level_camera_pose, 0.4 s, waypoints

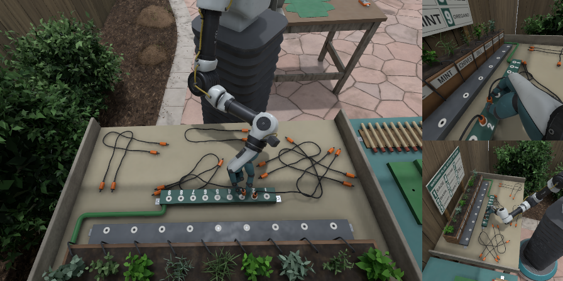R 75 681 266, 14 74 -66, -98 0 -20, 3, tips 16 34 124, 15 59 126, 7 45 64, -10 43 57, -22 42 52. Base. Camera 758, -4 83 56, 100 4 0
R519670316514574434402500480003t500500500i500500500m500500500r500500500l500500500 B500500500

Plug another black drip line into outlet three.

R518672316511577437402498480000t500507498i501491498l501500500
